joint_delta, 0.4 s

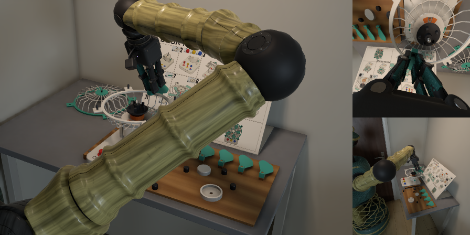R joints 149 48 50 117 -75 -80 81, 667 -267 1030, 32 -16 -93, 43 90 -1, 13. Torso joints 430. Camera -397 -620 1543, 84 23 -49, 28 -96 4

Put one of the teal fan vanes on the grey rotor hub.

R485468497502501518563487
